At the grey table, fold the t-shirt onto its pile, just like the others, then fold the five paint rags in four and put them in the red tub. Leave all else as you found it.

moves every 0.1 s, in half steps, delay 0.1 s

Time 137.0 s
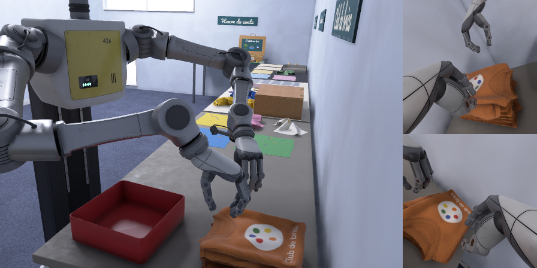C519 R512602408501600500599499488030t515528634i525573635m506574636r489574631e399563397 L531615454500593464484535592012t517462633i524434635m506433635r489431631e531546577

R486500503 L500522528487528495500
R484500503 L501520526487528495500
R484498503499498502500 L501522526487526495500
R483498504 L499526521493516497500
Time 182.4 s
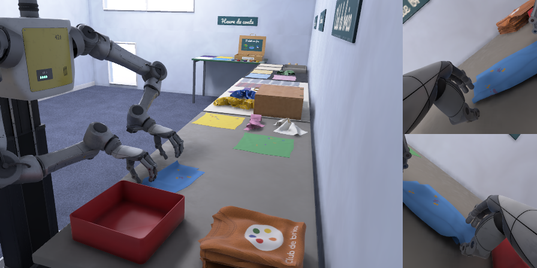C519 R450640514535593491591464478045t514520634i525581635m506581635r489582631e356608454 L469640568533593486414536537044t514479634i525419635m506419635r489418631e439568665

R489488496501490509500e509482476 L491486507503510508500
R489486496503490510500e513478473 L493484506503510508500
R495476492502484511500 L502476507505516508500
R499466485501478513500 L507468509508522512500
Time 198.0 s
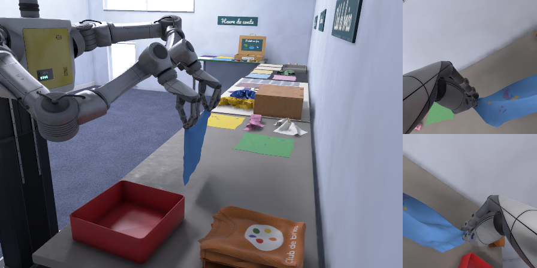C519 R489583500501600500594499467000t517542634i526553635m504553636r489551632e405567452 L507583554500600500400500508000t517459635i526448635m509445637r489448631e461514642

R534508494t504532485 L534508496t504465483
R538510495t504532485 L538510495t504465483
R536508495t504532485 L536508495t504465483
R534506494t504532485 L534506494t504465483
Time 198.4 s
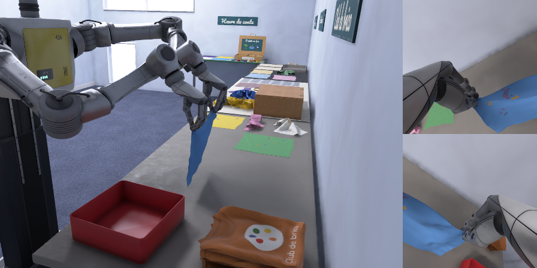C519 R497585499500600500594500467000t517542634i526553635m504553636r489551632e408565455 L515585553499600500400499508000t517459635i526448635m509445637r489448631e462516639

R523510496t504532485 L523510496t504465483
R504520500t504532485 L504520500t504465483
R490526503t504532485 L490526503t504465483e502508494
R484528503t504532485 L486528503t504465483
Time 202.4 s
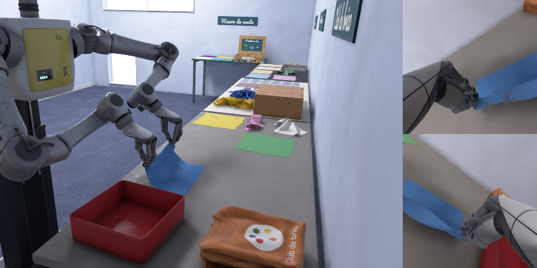C519 R453625515509600497594491466000t517542634i526553635m504553636r489551632e377598453 L471624568508600497401508508000t517459635i526447635m508446637r489448631e454546654

Rt504532485 Lt504465483
Rt504532485 L498500499t504465483
Rt504532485 Lt504465483
Rt504532485 Lt504465483
Rt504532485 Lt504465483
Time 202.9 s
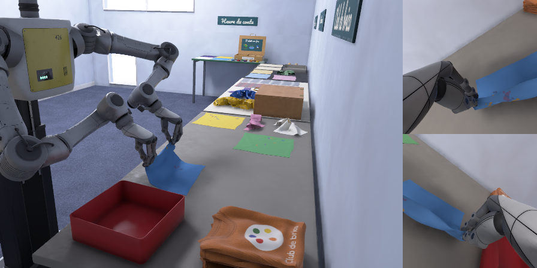C519 R453625515509600497594491466000t517542634i526553635m504553636r489551632e377598453 L471625568508600497401508508000t517459635i526448635m508446637r489448631e454546654

Rt504532485 Lt504465483
Rt504532485 Lt504465483
Rt504532485 Lt504465483
Rt504532485 Lt504465483
Rt504532485 Lt504465483
Rt504532485 Lt504465483
Rt504532485 Lt504465483
Rt504532485 Lt504465483
Rt504532485 Lt504465483
Rt504532485 Lt504465483
Rt504532485 Lt504465483
Rt504532485 Lt504465483
Rt504532485 Lt504465483
Rt504532485 Lt504465483
Rt504532485 Lt504465483
Rt504532485 Lt504465483
Rt504532485 Lt504465483
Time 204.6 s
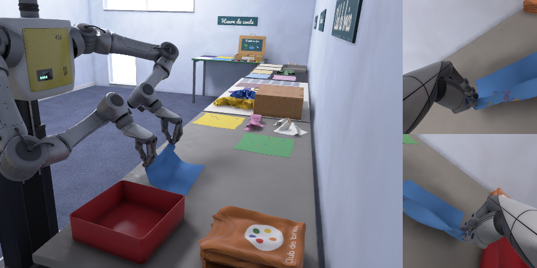C519 R453625515509600497594491466000t517542634i526553635m504553636r489551632e377598453 L471625568508600497401508508000t517459635i526448635m508446637r489448631e454546654

Rt504532485 Lt504465483
Rt504532485 Lt504465483
Rt504532485 Lt504465483
Rt504532485 Lt504465483
Rt504532485 Lt504465483
Rt504532485 Lt504465483
Rt504532485 Lt504465483
Rt504532485 Lt504465483
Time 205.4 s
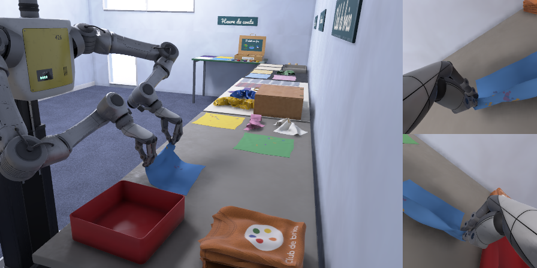C519 R453625515509600497594491466000t517542634i526553635m504553636r489551632e377598453 L471625568508600497401508508000t517459635i526448635m508446637r489448631e454546654

Rt504532485 Lt504465483
Rt504532485 Lt504465483
Rt504532485 Lt504465483
Rt504532485 Lt504465483
Rt504532485 Lt504465483
Rt504532485 Lt504465483
Rt504532485 Lt504465483
Rt504532485 Lt504465483
Rt504532485 Lt504465483
Rt504532485 Lt504465483
Rt504532485 Lt504465483
Rt504532485 Lt504465483
Rt504532485 Lt504465483
Rt504532485 Lt504465483
Rt504532485 Lt504465483
Rt504532485 Lt504465483
Rt504532485 Lt504465483
Rt504532485 Lt504465483
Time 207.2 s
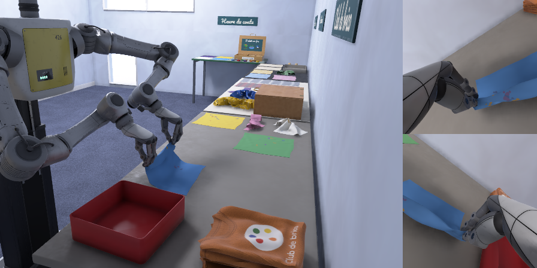C519 R453625515509600497594491466000t517542634i526553635m504553636r489551632e377598453 L471625568508600497401508508000t517459635i526448635m508446637r489448631e454546654

Rt504532485 Lt504465483
Rt504532485 Lt504465483
Rt504532485 Lt504465483
Rt504532485 Lt504465483
Rt504532485 Lt504465483
Rt504532485 Lt504465483
Rt504532485 Lt504465483
Rt504532485 Lt504465483
Rt504532485 Lt504465483
Rt504532485 Lt504465483
Rt504532485 Lt504465483
Rt504532485 Lt504465483
Rt504532485 Lt504465483
Rt504532485 Lt504465483
Rt504532485 Lt504465483
Rt504532485 Lt504465483
Rt504532485 Lt504465483
Rt504532485 Lt504465483
Rt504532485 Lt504465483
Rt504532485 Lt504465483
Rt504532485 Lt504465483
Rt504532485 Lt504465483
Rt504532485 Lt504465483
Rt504532485 Lt504465483
Rt504532485 Lt504465483
Rt504532485 Lt504465483
Rt504532485 Lt504465483
Rt504532485 Lt504465483
Rt504532485 Lt504465483
Rt504532485 Lt504465483
Rt504532485 Lt504465483
Rt504532485 Lt504465483
Rt504532485 Lt504465483
Rt504532485 Lt504465483
Rt504532485 Lt504465483
Rt504532485 Lt504465483
Rt504532485 Lt504465483
Rt504532485 Lt504465483
Rt504532485 Lt504465483
R503504499499498502500t504532485 L503502499t504465483
R510506495501498503500t504532485 L510506497501500503500t504465483
R515508495503496503500t504532485 L515510495t504465483
R517510494502496505500t504532485 L515510495501498503500t504465483
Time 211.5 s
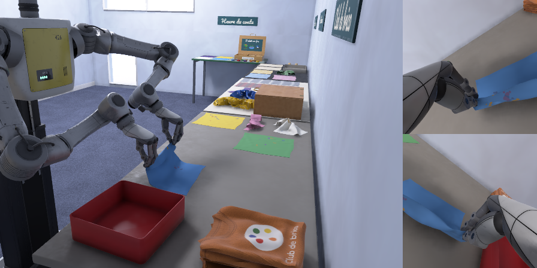C519 R455625515507600498594493467000t517542634i526553635m504553636r489551632e378597452 L473625568507600498401507508000t517459635i526448635m508446637r489448631e455546653

R517510494500496504500t504532485 L513508494500498504500t504465483
R517508496501496503500t504532485 L514508497500500504500t504465483
R515508495501496503500t504532485 L516508497500500504500t504465483e506488489
R515510495500496504500t504532485 L515508495503498503500t504465483
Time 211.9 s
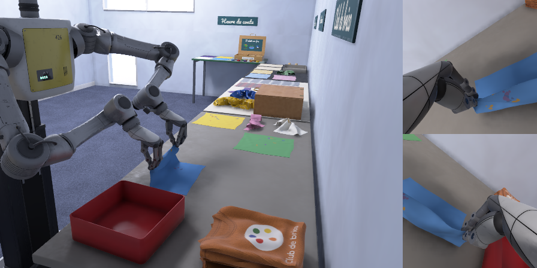C519 R458627514504600499595496470000t517542634i526553635m504553636r489551632e379596452 L475627567504600498400504507000t517459635i526448635m508446637r489448631e455546652

R517510496502496505500t504532485 L515508495503498503500t504465483
R517510494503496503500t504532485e512486496 L515510495500500504500t504465483
R515510495t504532485e512486496 L514512497t504465483
R515514495t504532485 L512512496t504465483
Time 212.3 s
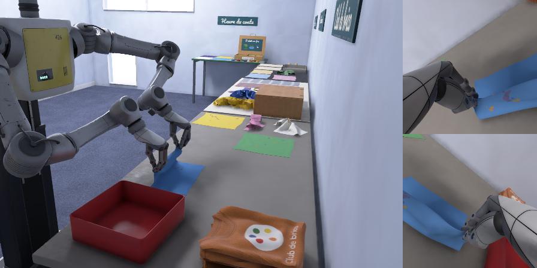C519 R463629513500600500596500473000t517542634i526553635m504553636r489551632e382593452 L480629567500600500400500506000t517459635i526448635m508446637r489448631e456544650

R514516497500500500500t504532485 L512516496t504465483
R515516495t504532485 L512516496t504465483
R515516495t504532485 L512516496t504465483
R515518495t504532485 L510516495t504465483
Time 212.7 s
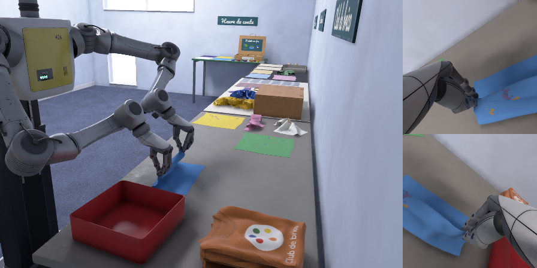C519 R466633512500600500596500473000t517542634i526553635m504553636r489551632e383593453 L483633566500600500400500506000t517459635i526448635m508446637r489448631e457546649

R514516497t504532485 L512516496t504465483
R514516497t504532485 L513516494t504465483
R514516497t504532485 L513516494t504465483
R515516495t504532485 L510516495t504465483
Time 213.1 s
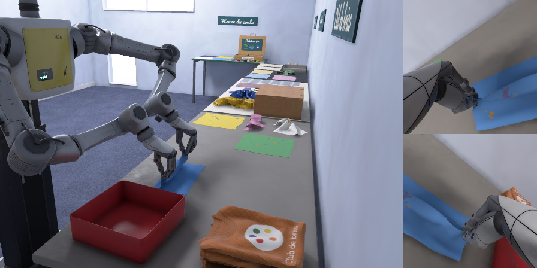C519 R469635511500600500596500473000t517542634i526553635m504553636r489551632e383594454 L485636565500600500400500506000t517459635i526448635m508446637r489448631e457548648

R513516494t504532485 L510516497t504465483
R510518495t504532485 L508516497t504465483
R508520497t504532485 L508518497t504465483e505500487
R506518496t504532485 L508518497t504465483e506500485
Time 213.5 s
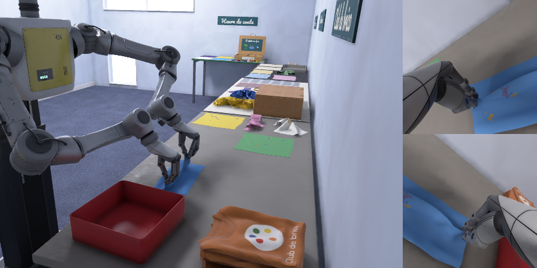C519 R473639511500600500596500473000t517542634i526553635m504553636r489551632e384594455 L488639564500600500400500506000t517459635i526448635m508446637r489448631e457550646

R506518496t504532485 L508518495t504465483e502508488
R508518497t504532485 L508518497t504465483
R508518497t504532485 L508518497t504465483
R508518497t504532485 L508518497t504465483
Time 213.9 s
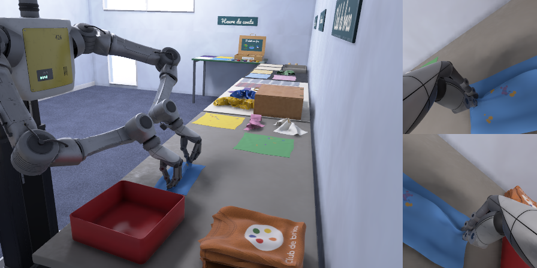C519 R475643510500600500596500473000t517542634i526553635m504553636r489551632e384595456 L490643564500600500400500506000t517459635i526448635m508446637r489448631e457551644

R506514496t504532485 L505514498t504465483
Rt504532485 L501506498t504465483
Rt504532485 Lt504465483
Rt504532485 Lt504465483
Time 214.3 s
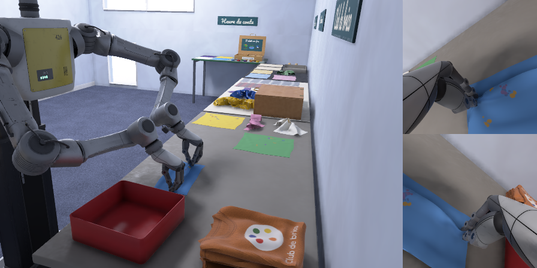C519 R476646509500600500596500473000t517542634i526553635m504553636r489551632e384595457 L492645563500600500400500506000t517459635i526448635m508446637r489448631e457553643

Rt504532485 Lt504465483
Rt504532485 Lt504465483
R498504499t504532485 L498504499t504465483
R498508499t504532485 L498506499t504465483
R498510499t504532485 L498508499t504465483
R498510499t504532485 L498510499t504465483
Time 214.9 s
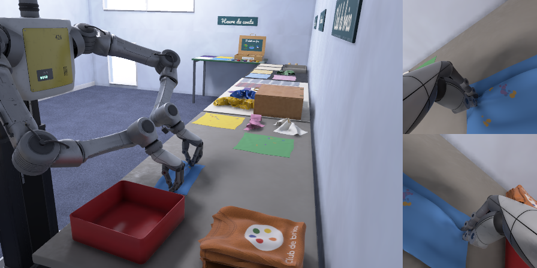C519 R476646509500600500596500473000t517542634i526553635m504553636r489551632e384595457 L492646563500600500400500506000t517459635i526448635m508446637r489448631e457554643

Rt504532485 L498508499t504465483
Rt504532485 Lt504465483
R498506499t504532485 Lt504465483
Rt504532485 Lt504465483
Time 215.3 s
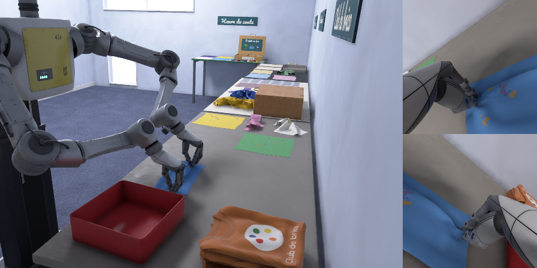C519 R476647509500600500596500473000t517542634i526553635m504553636r489551632e384596458 L492647563500600499400500506000t517459635i526448635m508446637r489448631e457554643

Rt504532485 Lt504465483
Rt503527488i495486493m501492495r500503500 L498506499502500501500t503471487i495514494m498508495r500497501
R501506498t500507496i498503500m502508499r500511501 L500506500t500491495i499497499m499492499r500488501
R503506497t497486500i499519501m502520500r500523502 L502506501t497514500i500479501m499481500r500478501
R503504497t496479501i499526501m501522500r500524501 L504506500t497521500i500474500m499479500r500477500
R503502497t496477501i499521499m501519499r500514499 L504504500t496524501i499481500m499486499r500485499
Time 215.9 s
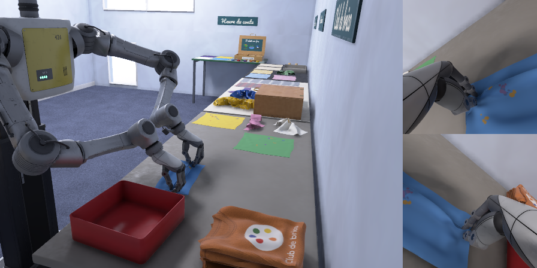C519 R477647509500600500596500473002t517542633i526559636m506562635r489564633e384596458 L492647563500600500400500506003t517459633i526441635m507438636r489436632e457554642

R503502497t498485500i498518498m501516500r500507498 L503502499t497517499i499487499m500486499r500492499
R503502497t498490500i498511498m501508500r500503499 L503502499t498511498i499492499m500489499
R503502497t499494500i500502500m500500501 L504502500m500496501
R503502497t500503500i501500501m499500500 L504500500t500503500m500501501
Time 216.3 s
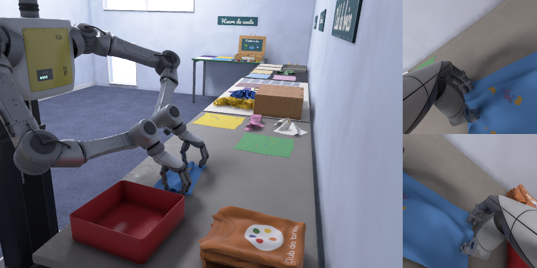C519 R478647509500600500596500473050t513518634i524586634m507584635r489580631e385595458 L494647563500600500400500506050t513484633i525418635m506418634r489420631e457554642

R503502499t502517498i500493500m499498499 L503500499t501487500i500504500m500502500r500503500
R503502497t503529494i499488498m500495498r500499500e510490497 L503502499t502473497i499512499m500504499
R503502497t503534490i499483497m500492498 L503502497t503464492i499518497m500507498r500502500
R503502497t498488502i501502501m500499501r500501500 L505500498t502474492i499515497m500508498r500503500
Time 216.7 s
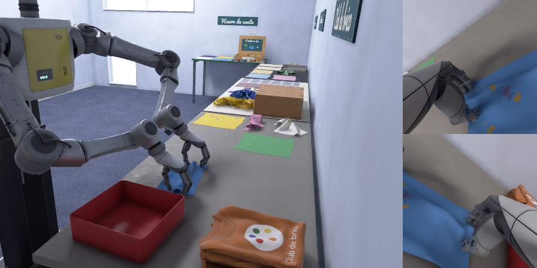C519 R479647509500600500596500473029t516533632i524578634m506581634r489580631e386594458 L495647563500600500400500506035t515473633i524422634m506421635r489422631e457554642

R503502499r500501500 L504500500t497518504i501492502m500497501r500497500
R503500499 L504500501r500497500
R503500499t498490502 L503500499i501488503
R503502499t499495501 L503500499
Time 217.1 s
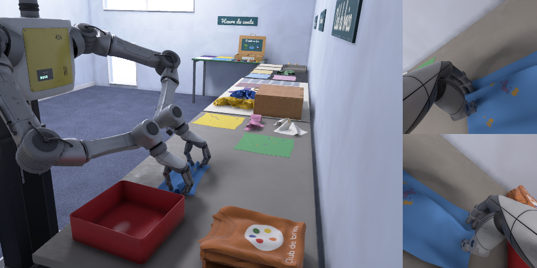C519 R480647508500600500596500473038t514525634i525579635m506579635r489580631e387594458 L496647563500600500400500506031t515471633i524424635m506422635r489421631e457554641

Rt499496500 Lt499504500
Lt499503500i500498500
hold
Rt500499500
Li501498500
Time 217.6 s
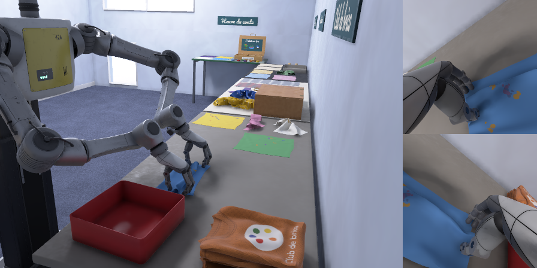C519 R481647508500600500596500473043t514520634i525580635m506579635r489580631e387594458 L497647563500600500400500506043t514479634i525420635m506421635r489420631e457554641

hold
R498500499 L498500499
R498494499t500500501 L498494499
R498488499 L498488499t500500501
R498484499t500501500 L498484499t500499500i499501500e504484500
R497484497t500502499 L496482499e505484498
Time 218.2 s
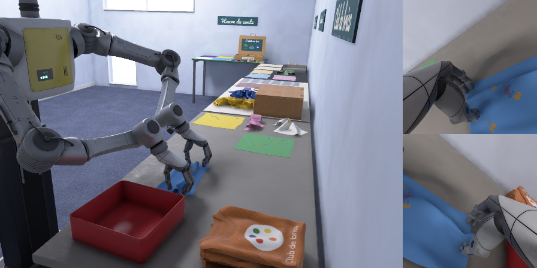C519 R481646508500600500596500473043t514520635i525580635m506579635r489580631e387593458 L497646563500600500400500506044t514480634i525419636m506421635r489420631e457553642

R499484497 L496484499t500499500e504484500
R498482499500498500500 L496484500500502500500e503486503
R501480503500486500500 L491480501500514500500e502478511
R500478504500476500500 L485476501500524500500e501470520
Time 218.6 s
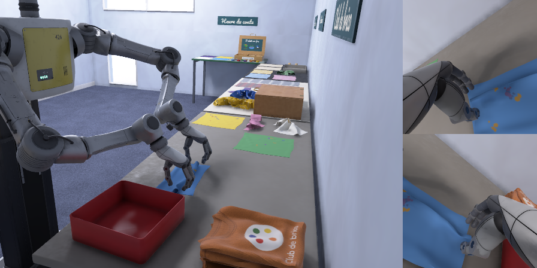C519 R481641508500600500597500477041t514522634i525580635m506579635r489580631e388591456 L496641563500600500401500510042t514479634i525420636m506421635r489420631e458549643

R502476507500472500500 L481476499500530500500
R502476505500472500500 L480476501500530500500
R502474505502472501500 L481476499500530500500
R500476504502472501500 L481476499500530500500
